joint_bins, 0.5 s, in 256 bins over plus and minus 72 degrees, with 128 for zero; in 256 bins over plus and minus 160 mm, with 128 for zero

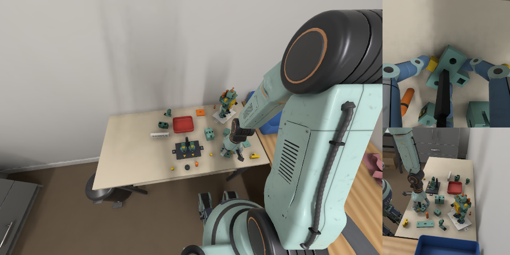R joints 3 25 137 2 9 -74, 303 -20 17, 0 0 -100, 36 93 0, 49, tips 0 -37 146, 25 17 145, -25 17 145. Torso joints 251. Base. Camera 43 206 705, 53 -3 -85, -6 -100 0

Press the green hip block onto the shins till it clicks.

115 114 127 120 144 170 60 128 128 128 129 127 128 127 127 128 128 128 128 128
